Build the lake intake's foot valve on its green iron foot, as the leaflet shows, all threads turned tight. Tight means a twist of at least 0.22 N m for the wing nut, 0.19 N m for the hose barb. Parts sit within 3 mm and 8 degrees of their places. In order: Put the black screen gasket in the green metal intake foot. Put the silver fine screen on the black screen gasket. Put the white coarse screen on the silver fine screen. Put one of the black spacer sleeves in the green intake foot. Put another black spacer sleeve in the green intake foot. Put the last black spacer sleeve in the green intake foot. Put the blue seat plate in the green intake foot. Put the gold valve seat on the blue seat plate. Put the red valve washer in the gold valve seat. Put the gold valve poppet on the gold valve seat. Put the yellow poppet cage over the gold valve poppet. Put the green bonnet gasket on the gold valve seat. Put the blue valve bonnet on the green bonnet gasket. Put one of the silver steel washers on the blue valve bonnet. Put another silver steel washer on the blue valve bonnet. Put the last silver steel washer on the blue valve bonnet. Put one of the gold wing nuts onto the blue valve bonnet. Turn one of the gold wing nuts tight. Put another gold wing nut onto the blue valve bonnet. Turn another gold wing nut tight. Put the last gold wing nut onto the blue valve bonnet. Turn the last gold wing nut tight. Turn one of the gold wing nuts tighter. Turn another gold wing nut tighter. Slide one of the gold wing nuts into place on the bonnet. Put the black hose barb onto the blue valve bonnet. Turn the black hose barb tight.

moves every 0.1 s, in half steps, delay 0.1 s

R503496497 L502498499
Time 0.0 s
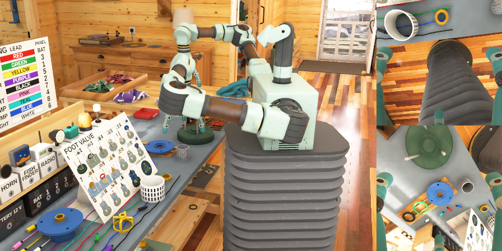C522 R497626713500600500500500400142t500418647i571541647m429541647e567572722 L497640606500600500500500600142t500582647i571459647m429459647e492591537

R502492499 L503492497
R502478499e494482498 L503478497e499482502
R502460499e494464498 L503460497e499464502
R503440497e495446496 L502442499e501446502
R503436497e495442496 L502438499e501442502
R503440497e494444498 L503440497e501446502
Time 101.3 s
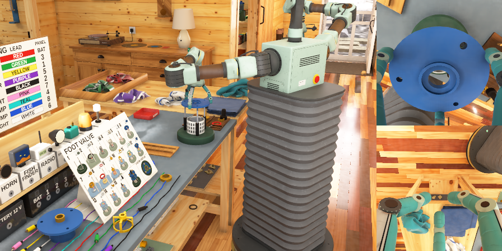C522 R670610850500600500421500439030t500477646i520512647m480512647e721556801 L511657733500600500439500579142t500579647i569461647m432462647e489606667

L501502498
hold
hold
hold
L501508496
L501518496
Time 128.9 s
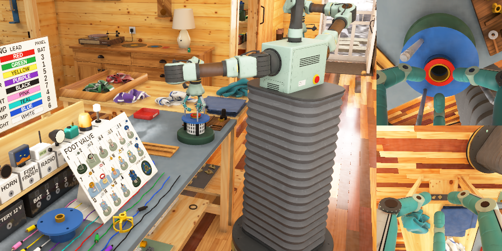C522 R670610850500600500421500439030t500477646i520512647m480512647e721556801 L511665733500600500539500592038t500527633i523486633m477487633e488600667

L517418561t500498500
L526452591t500498500
L530486611500502500500t500497500
L532514620t500497500
L532528620
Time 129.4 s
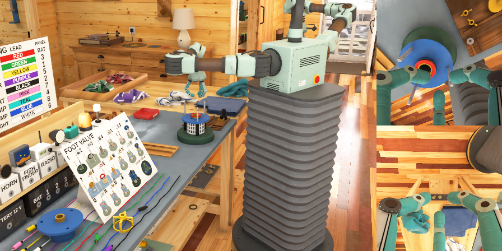C522 R670610850500600500421500439030t500477646i520512647m480512647e721556801 L515653747500600500539500592030t500524633i519489633m481489633e488595682

L532536618
L533538616
L533542616502502501500
L531546615
L529558608
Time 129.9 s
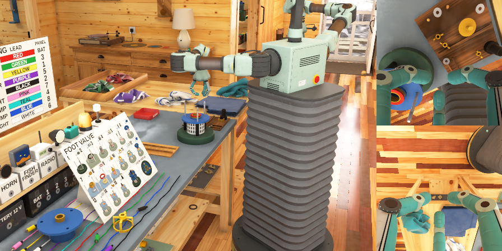C522 R670610850500600500421500439030t500477646i520512647m480512647e721556801 L521661773500600500540500592028t500522632i519489633m481489633e495600708

L527570600
L521584577
L515590556502502501500
L508584531
L504568514
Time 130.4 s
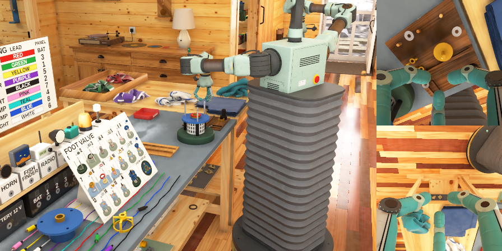C522 R670610850500600500421500439030t500477646i520512647m480512647e721556801 L527677794500600499541500591028t500522632i519489633m481489633e505609727

L501546502
L502528499
L501514498
hold
hold
